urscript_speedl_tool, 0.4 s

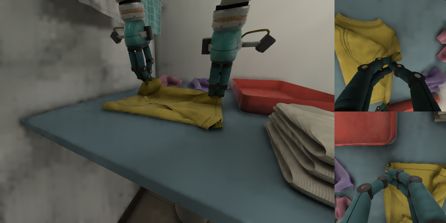R 139 72 313, 13 94 31, -35 33 -88, 0, tips 0 -3 145, 12 2 146, -12 3 146. L -68 37 393, 11 96 27, 33 -29 90, 0, tips 0 6 146, 12 -5 147, -12 -2 145. Base. Head 17 23. Camera 123, 0 39 92, 100 0 0

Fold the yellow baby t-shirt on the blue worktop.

speedl(in_tool([0.000, 0.034, -0.008, 0.47, 0.01, -0.01]), a=5) # right
rq_move(255) # right
set_thumb([0.000, 0.000, 0.000]) # right
set_index([0.000, 0.000, 0.000]) # right
set_middle([0.000, 0.000, 0.000]) # right
speedl(in_tool([0.003, -0.074, -0.011, -0.14, -0.02, -0.36]), a=5) # left
rq_move(255) # left
set_thumb([0.000, 0.000, 0.000]) # left
set_index([0.000, 0.000, 0.000]) # left
set_middle([0.000, 0.000, 0.000]) # left
set_base([0.000, 0.000, 0.000])
set_head([0.00, 0.00])
